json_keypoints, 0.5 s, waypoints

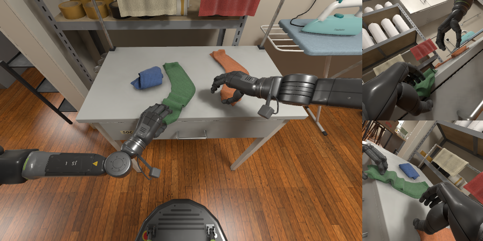R 527 -143 874, 30 34 -89, 58 67 45, 40, tips 15 19 125, 21 74 125, 4 75 125, -13 75 122, -27 77 109. L 464 54 812, 70 -40 -59, -51 30 -81, 50, tips 15 -15 124, 21 -79 125, 4 -79 125, -13 -80 122, -27 -82 110. Base. Head 0 46. Camera 154 -1 1251, 57 0 -82, 0 -100 0
{"right": {"points": [491.4, -183.5, 981.2, 509.7, -163.0, 860.5, 545.0, -122.3, 887.9], "thumb": [14.8, 19.0, 124.5], "index": [21.2, 74.4, 125.4], "middle": [3.9, 74.6, 125.0], "ring": [-12.6, 74.7, 121.7], "little": [-27.4, 76.9, 109.5]}, "left": {"points": [379.7, 101.9, 882.6, 446.5, 64.6, 783.7, 481.9, 43.9, 840.1], "thumb": [15.3, -14.5, 124.1], "index": [21.2, -79.1, 125.3], "middle": [4.2, -79.4, 125.0], "ring": [-12.6, -80.2, 122.0], "little": [-27.3, -82.1, 109.6]}, "base": [0.0, 0.0, 0.000], "head": [-0.001, 0.797]}

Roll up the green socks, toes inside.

{"right": {"thumb": [14.6, 19.5, 124.0], "index": [21.1, 74.7, 125.0], "middle": [3.9, 74.7, 125.1], "ring": [-12.2, 75.2, 121.4], "little": [-27.0, 77.2, 109.4]}, "left": {"points": [380.6, 92.8, 886.9, 447.3, 55.5, 788.1, 482.7, 34.8, 844.3], "thumb": [15.4, -15.0, 124.4], "ring": [-12.6, -79.5, 122.0], "little": [-27.1, -81.3, 109.5]}}
